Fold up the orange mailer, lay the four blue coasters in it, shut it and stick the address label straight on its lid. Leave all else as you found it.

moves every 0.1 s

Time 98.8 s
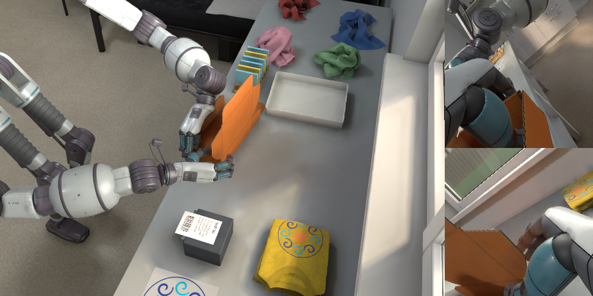C548 R496747463545537581588500452053t521522653i530595654m506595654e336738412 L475765482502595468538529588030t521468653i530418655m506418654e425729612

R508508515 L499504499i500505500m500504500
L499504499502500499500i500505500m500504500
L499503499504500498500i500505500m500504500
L499503498506500497500i500505500m500499500
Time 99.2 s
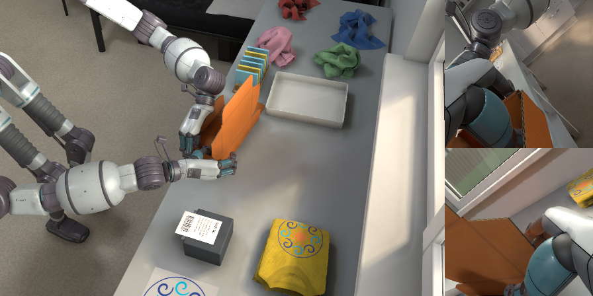C548 R498749466545537581588500452053t521522653i530595654m506595654e338740415 L475766481503595470538526589023t521467653i530424655m506422654e426729611

L498503498507501496500i500505500
L498502497508500496500i500505500
L498502497508500496500i500506500
L499501497508500495500t501500500i500502499
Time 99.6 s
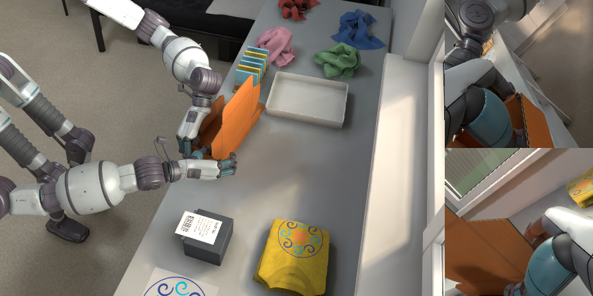C548 R498749466545537581588500452053t521522653i530595654m506595654e338740415 L475766481509598481539514591023t521468653i530429655m506420654e429726609

L498500497508500495500t502489498i499505498m500503499
L499500498508500495500t503477495i499511495m500507498
L499499498508500496500t503470491i499517493m500509497
L500499499507500497500
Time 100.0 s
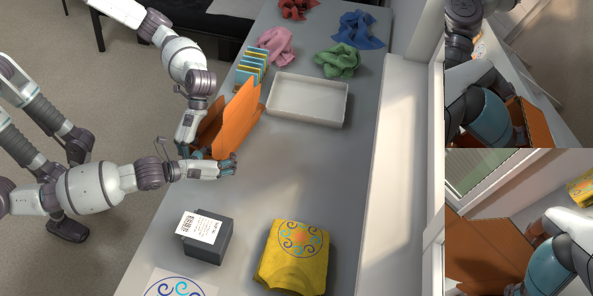C548 R498749466545537581588500452053t521522653i530595654m506595654e338740415 L474766480516598492540501592012t521461652i530431654m506426653e432724607

L500499499504500498500t502475491i499520492m500506498
R500501500 Lt502480493i499518493m500504499
L499500500t502479493i499519493m500504499
Lt502477492i500519492m500504499
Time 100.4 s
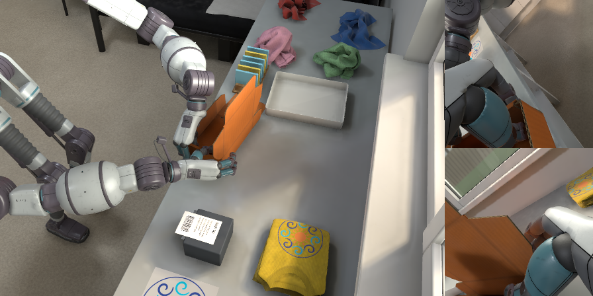C548 R498749466545537581588500452053t521522653i530595654m506595654e338740415 L474766480517598496540497592005t521458652i529434654m506431651e433723606

Lt502476491i500520492m500504499
hold
hold
hold
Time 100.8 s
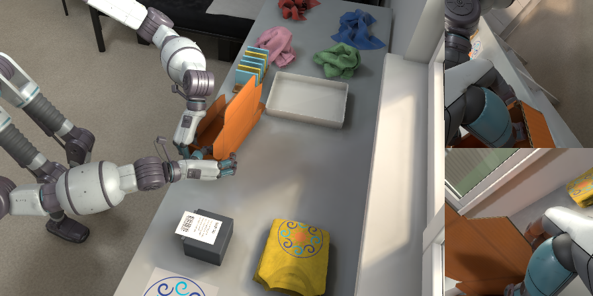C548 R498749466545537581588500452053t521522653i530595654m506595654e338740415 L474766480517598495540497592004t521458652i528435654m506432652e433723606

hold
R499499500
hold
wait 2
R500505500 L500501500499500500500
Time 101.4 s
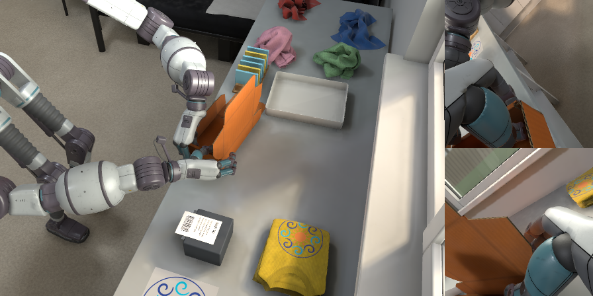C548 R497749466545537581588500452053t521522653i530595654m506595654e338740415 L474766480517598495540498592004t521458652i528435654m506432652e433723606

R500510500e499499498 L501501500498500501500
R500511500e499499498 L501501501498500501500
R500509500e499500499 L501501501498501501500
R500508500e499501500 L500501501498501501500t502475491m501504498
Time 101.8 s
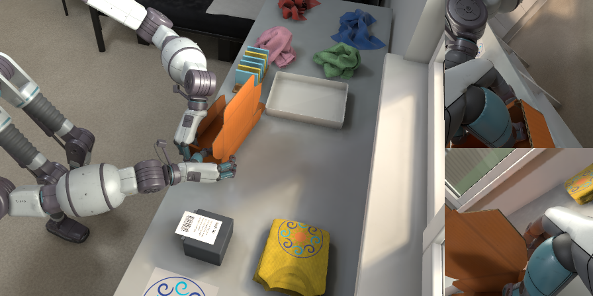C548 R497752466545537581588501452053t525522653i530595654m506595654e337739414 L474767480515598492540501592004t521458652i528435654m506432652e432724606

R500508500e499501501 L500501500
Rt495500500e499501501
Rt493500500
R500505501t491500500
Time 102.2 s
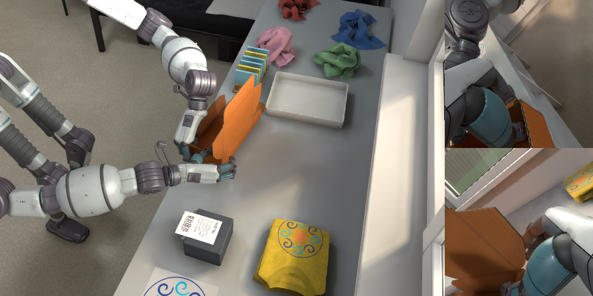C548 R497753466544537582588501452053t527522653i530595654m506595654e337739414 L474767480515598491540502592004t520458652i528435654m507432652e432724607

Rt490500500 L500501500
Rt489500500 Lt501481494i501515494m500503499
R501507501t488500499 Lt500493498i501505498m500501499
R501510501t487500499 Lt500501500i499500500m500499500
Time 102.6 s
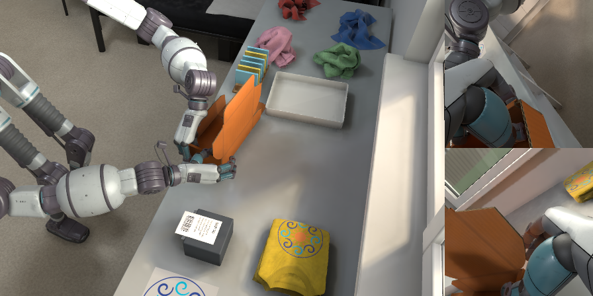C548 R497753466544536582588501452053t526521653i530595654m506595654e338739414 L474767480515598491540502592006t520459652i529435654m507432651e432724607

R500512501 Li499499500
R500514501t485501499 Li499499500m500499500
R500516501t484501499 Lt500500499i500499499m500498500
R500516501t482501499 Lt500501499i500498499m500497500
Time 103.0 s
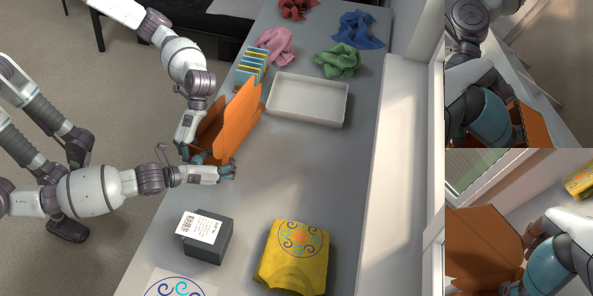C548 R497754466544536582588502452052t529522653i530595654m506595654e338739414 L474767480515598491540502591009t520461652i528433654m507430652e432724607

Rt479501498 Lm500498500
Rt477501498 Lt501501500m500501500
Rt475501498
Rt474501498 Lm500501500
Rt472501497 Lt500499501i500497501m500498501
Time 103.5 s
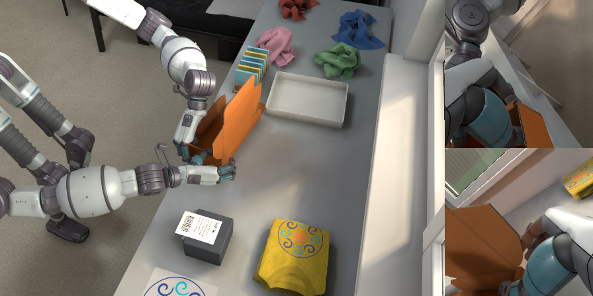C548 R497755466544536582588503452052t529522653i530595654m506595654e338739414 L474767480515598491540502591011t520462652i528432654m507430652e432724607

Rt471501497 Lt500498501i501493501m500496502
Rt470501496 Lt501497501m499496502
Rt470501496 Li501496500
Rt469501496 L503502499
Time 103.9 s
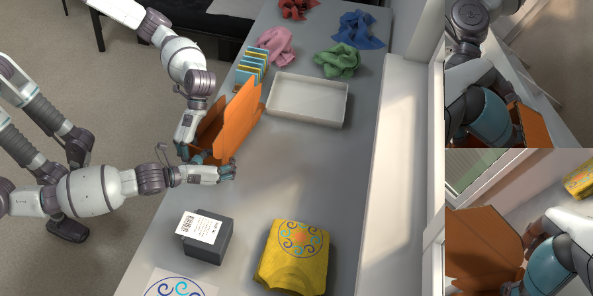C548 R497754466544536582587503452052t527522653i530595654m506595654e338739414 L474767481515598491540502591015t521461653i529425655m506426654e432724607

L504503499
Rt469501496
R500516501
Rt469501495
Rt469501495
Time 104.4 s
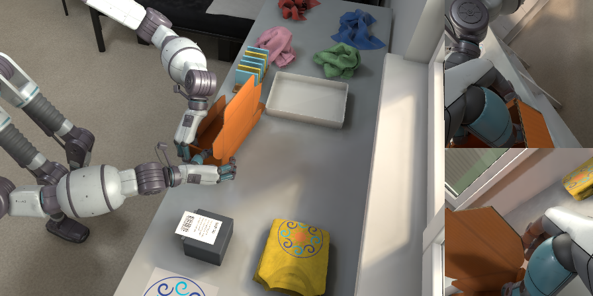C548 R497754466544535582587503452053t526522653i530595654m506595654e338739414 L474767481515598491540502591014t521460653i529425654m506426654e432724606

R500513501 Lt500502500i500497500m500496501
R499504500t469501495 L503501500t500506500i501493500m500493501
R498494497 L503500501t500509500i501492500m500491501
R495487491 L503500502
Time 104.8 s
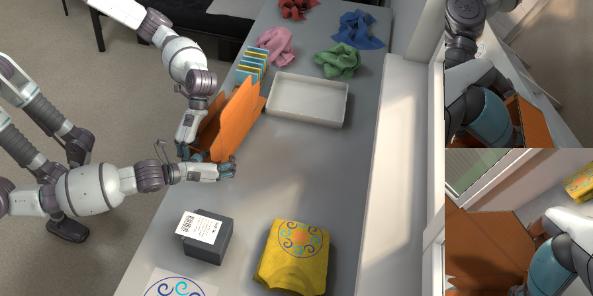C548 R497750466544536582587503451052t510522652i530595654m506595654e338739414 L475766481515598491540502591024t521463652i530418654m506418655e432724607

R491484483 L502501502t500508500i500497500
R485483472t487501497 Lt500510501
R482482464t494500499e479478468 Lt500512502
R480481462t518499504e478475467 Lt500505501
